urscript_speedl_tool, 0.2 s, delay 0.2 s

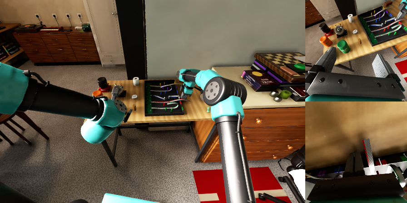R 231 642 720, -18 98 2, -7 1 -100, 2. L -154 434 409, 10 46 88, 89 36 -29, 94. Camera 1505, 0 69 72, 100 0 0

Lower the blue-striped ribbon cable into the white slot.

speedl(in_tool([0.001, 0.000, 0.000, 0.01, -0.04, 0.00]), a=5) # right
rq_move(255) # right
speedl(in_tool([0.000, 0.000, 0.000, 0.00, 0.00, 0.00]), a=5) # left
rq_move(0) # left
